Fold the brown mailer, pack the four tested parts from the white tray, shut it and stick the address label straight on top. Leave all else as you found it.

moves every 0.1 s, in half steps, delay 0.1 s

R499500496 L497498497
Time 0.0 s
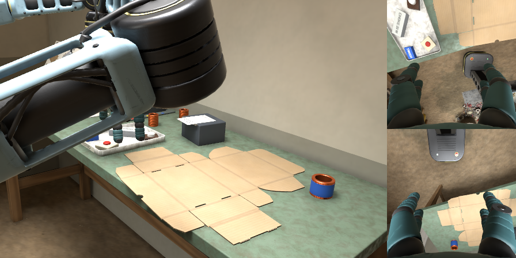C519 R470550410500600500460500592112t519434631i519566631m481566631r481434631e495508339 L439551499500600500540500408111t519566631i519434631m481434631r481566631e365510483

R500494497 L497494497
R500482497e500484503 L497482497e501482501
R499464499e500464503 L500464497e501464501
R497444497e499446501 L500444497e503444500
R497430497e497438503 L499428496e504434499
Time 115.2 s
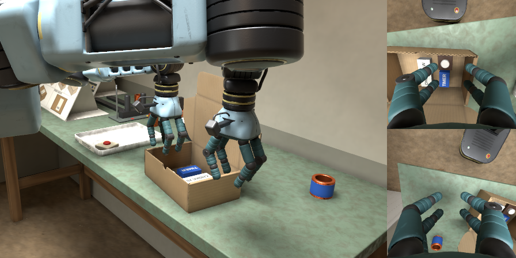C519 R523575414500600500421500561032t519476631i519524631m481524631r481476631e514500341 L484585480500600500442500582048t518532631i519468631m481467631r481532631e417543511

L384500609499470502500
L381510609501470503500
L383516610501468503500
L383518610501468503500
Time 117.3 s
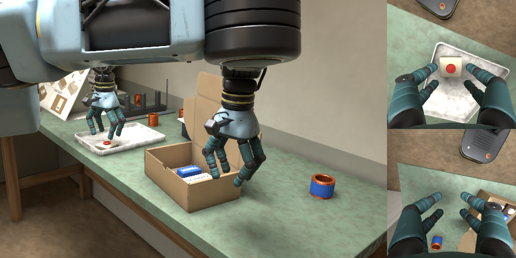C519 R523575415500600500421500561032t519476631i519524631m481524631r481476631e514500341 L435597528500600500412500547052t518535631i519466631m481465631r481534631e361523523

L501544506t500502500
L500542500
L500538500r500501500
L498526499
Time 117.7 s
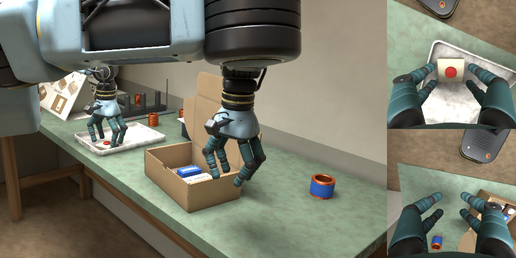C519 R523575415500600500421500561032t519476631i519524631m481524631r481476631e514500341 L436603529499600500412500547059t518538631i519463631m481463631r481537631e363526523

hold
L499506497
L499502497
hold
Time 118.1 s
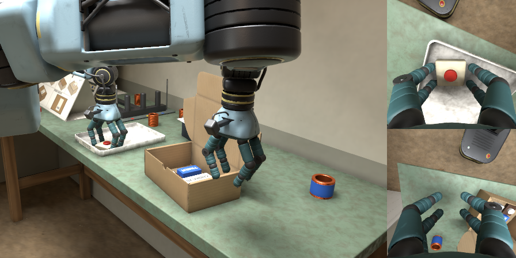C519 R523575415500600500421500561032t519476631i519524631m481524631r481476631e514500341 L436606529499600500412500547058t518538631i519463631m481463631r481537631e363528523

hold
Lt500495500i500505500m500505500r500495500
hold
Lt500495500i500505500m500505500r500495500
Lt500499500i500501500m500501500r500499500
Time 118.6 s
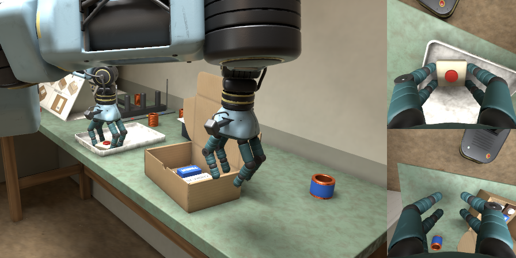C519 R523575415500600500421500561032t519476631i519524631m481524631r481476631e514500341 L436606529499600500412500547052t518534631i519466631m481466631r481534631e363528523

Lt500494499i500510498m500510498r500490498
Lt500487498i500520496m500520496r500480496
L498496499t500483496i500527493m500527493r500474493
L498478499
L499456497
L504426493500504500500
L514406485500512500500
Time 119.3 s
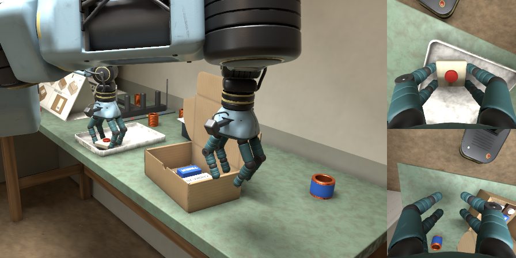C519 R523575415500600500421500561032t519476631i519524631m481524631r481476631e514500341 L436603529500600500412500547049t518532631i519467631m481467631r481532631e363527523

L541410462500530500500e525498509
L567428439500550500500
L592450419500568500500
L603466409500576500500
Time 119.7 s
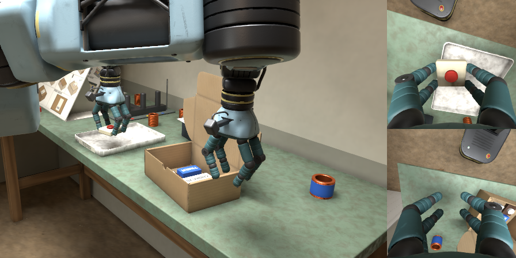C519 R523575415500600500421500561032t519476631i519524631m481524631r481476631e514500341 L442590523500600500420500560049t518532631i519467631m481467631r481532631e365525524

L608474405500580500500
L607478402500582500500
L607480402500582500500
L607480402500582500500
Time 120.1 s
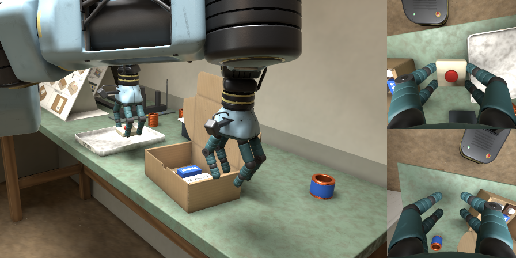C519 R523575415500600500421500561032t519476631i519524631m481524631r481476631e514500341 L458587510499600500451500587049t518532631i519467631m481467631r481532631e381535524

L605480401501582498500
L605482398501582498500
L601486396501582498500
L598490394501582498500
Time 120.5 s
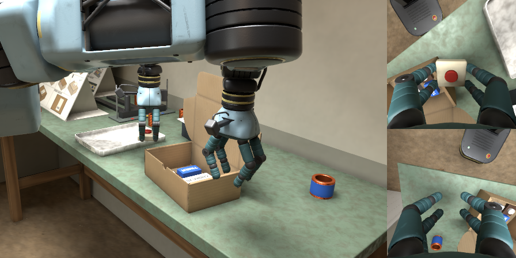C519 R523575415500600500421500561032t519476631i519524631m481524631r481476631e514500341 L474584495499600500492499600049t518532631i519467631m481467631r481532631e401540520

L595494392499582497500
L593496391499580497500
L591496390499580497500
L592498388499580497500
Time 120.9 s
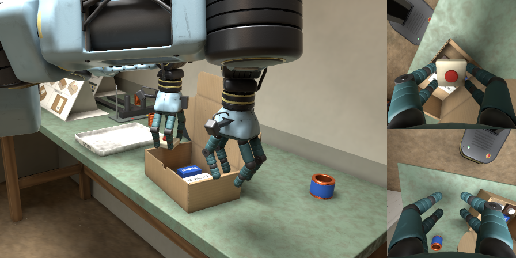C519 R523575415500600500421500561032t519476631i519524631m481524631r481476631e514500341 L489583479499600501534500594049t518532630i519467631m481467631r481532631e419540512

L592498388498582499500
L589502390498580499500
L579516401499574497500
L568536415499562497500
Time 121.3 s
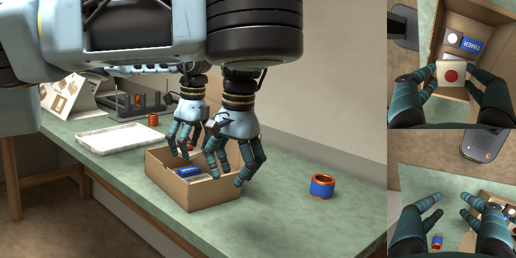C519 R523575415500600500421500561032t519476631i519524631m481524631r481476631e514500341 L504584462499600500570501572049t518532630i519467631m481467631r481532631e435536500

L546560442499542497500
L525580468499524497500
L509594489
L501598498
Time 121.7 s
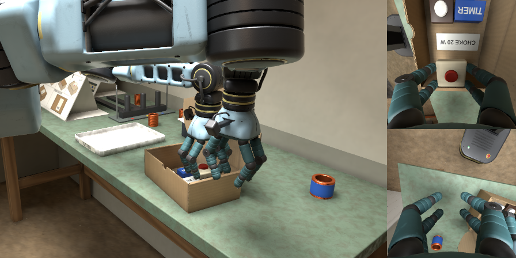C519 R523575414500600500421500561032t519476631i519524631m481524631r481476631e514500341 L511592453499600501584500554049t518532630i519467631m481467631r481532631e443535488

L496586502
L497566501
L496542500
hold
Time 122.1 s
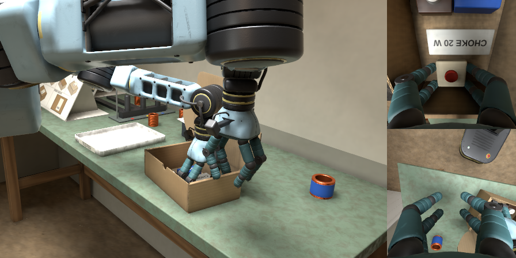C519 R523575415500600500421500561032t519476631i519524631m481524631r481476631e514500341 L511605453500600500585500553049t518532630i519467631m481467631r481532631e442540485

hold
hold
hold
hold
hold
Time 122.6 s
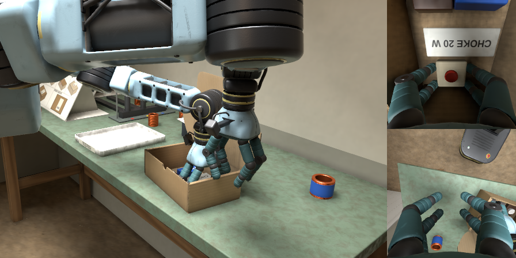C519 R523575415500600500421500561032t519476631i519524631m481524631r481476631e514500341 L511607453500600500584500554049t518532630i519467631m481467631r481532631e442541484

hold
L495498504
hold
hold
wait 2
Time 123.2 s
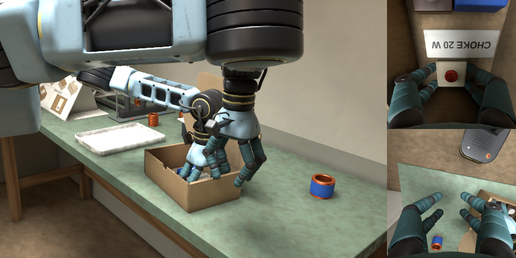C519 R523575415500600500421500561032t519476631i519524631m481524631r481476631e514500341 L511607453500600500584500554049t518532631i519467631m481467631r481533631e442541484

L497498501t500488498i500520496m500519496r500481496
L497496501t500496499i500507499m500507499r500494499
Lt500501500i500499500m500499500r500501500
L497494501t500503500i500497500m500497500r500503500
L497494501t500505500i500495500m500495500r500505500
L497488501t500505500i500495500m500495500r500505500
L497460501i500497500
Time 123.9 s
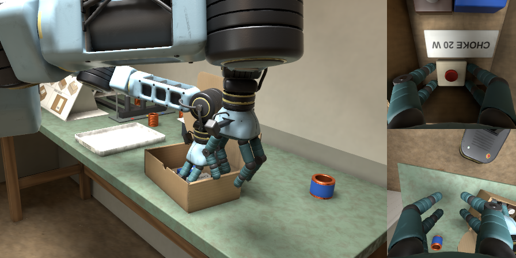C519 R523575415500600500421500561032t519476631i519524631m481524631r481476631e514500341 L511606453500600500584500554057t518537631i519463631m481463631r481536631e442541485

L497428501m500498500r500502500
L496400502
L492390509500496500500
L477400533500484500500
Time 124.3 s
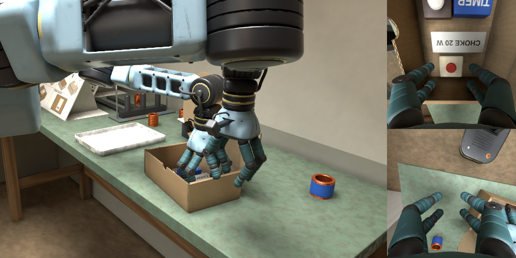C519 R523575415500600500421500561032t519476631i519524631m481524631r481476631e514500341 L511596454500600500584499554061t518539631i519461631m481461631r481539631e442538487

L459418561500470500500
L440444590499456502500
L426466609499446502500
L419480619501440503500e419514586
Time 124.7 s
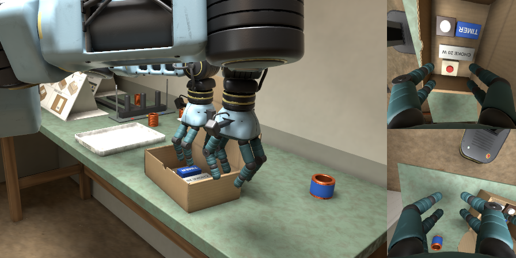C519 R523575414500600500421500561032t519476631i519524631m481524631r481476631e514500341 L506584462501600500576499566061t518539631i519461631m481461631r481539631e439534496

L417486623501438503500e411516581
L416488625501438503500
L416490625501438503500
L416490625500438500500
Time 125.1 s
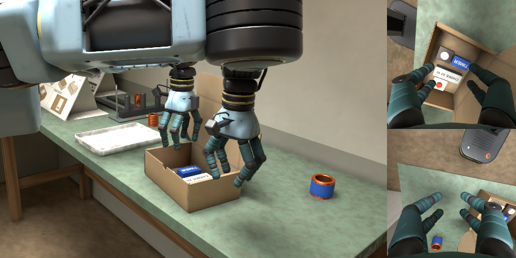C519 R523575415500600500421500561032t519476631i519524631m481524631r481476631e514500341 L494582480500600500552500586061t518539631i519461631m481461631r481539631e426536509

L419492619500440500500
L439494589502454501500
L461496554
L483498523501488503500
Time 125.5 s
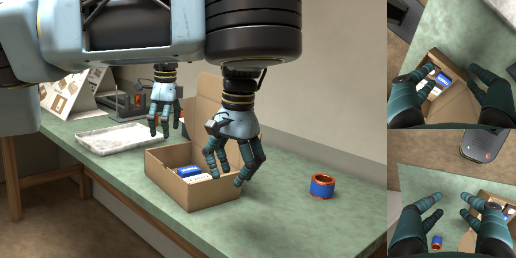C519 R523575415500600500421500561032t519476631i519524631m481524631r481476631e514500341 L483580497501600500525499597061t518539631i519461631m481461631r481539631e411536518

hold
hold
hold
hold
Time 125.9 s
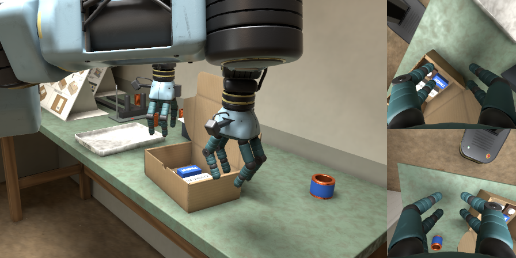C519 R523575415500600500421500561032t519476631i519524631m481524631r481476631e514500341 L482580498499600500522500598061t518539631i519461631m481461631r481539631e409536519

hold
R491492532500476500500 L503468499500518500500t500488500i500512500m500512500r500488500
R487486565500454500500 L507438500500536500500
R482480595500434500500 L515418507500552500500t500488500i500512500m500512500r500488500e522448509
R482476607500424500500 L519414515500558500500t500498500i500503500m500503500r500497500e527438510
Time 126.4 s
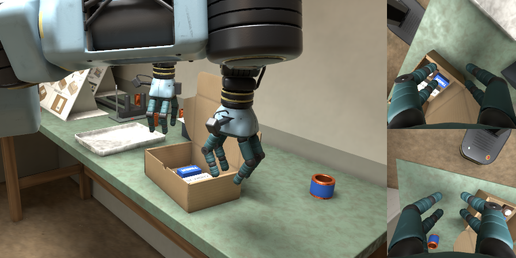C519 R522574418500600500416500554032t519476631i519524631m481524631r481476631e514500344 L483577498499600501528500596046t518531631i519468631m481468631r481532631e410535519

R487470603500422500500 L524420522500560500500t500493499i500511498m500511498r500489498e528434508
R496464592500420500500 L526426526500560500500t500498500i500504499m500503499r500497499e527434505
R509454575502420501500 L528430530500560500500t500493498i500512497m500512497r500489497e525440502
R525444558502420501500 L531434534500560500500t500499500i500503500m500502500r500498500
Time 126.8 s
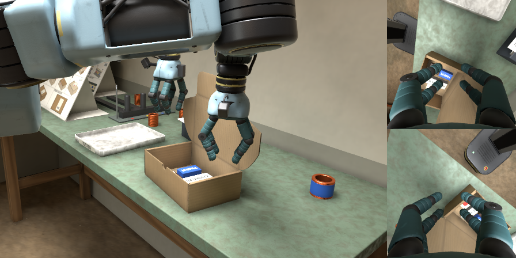C519 R521571433500600499402500518032t519476631i519524631m481524631r481476631e516498359 L486565501499600501556500583030t518524630i519477630m481477630r481523630e414525521

R539434544502420501500 L536440537498558499500t500494499i500510498m500510498r500490498
R551428532502422501500 L544450540500554500500t500503502i500494502m500495502r500505502
R561428527502424501500 L549470538500540500500
R567438528502432501500e491488544 L550492534t500504501r500507502
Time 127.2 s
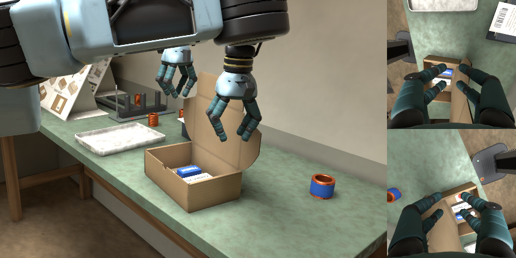C519 R526562442499600499403499476032t519476631i519524631m481524631r481476631e516497366 L492556507499600500578501562020t518520630i519484629m481483629r481517629e418518520

R566468530501450498500 L540516523500512500500
R557500534501470498500 L526534512i500499500
R537530528 L513546501
R518550521 L508550495
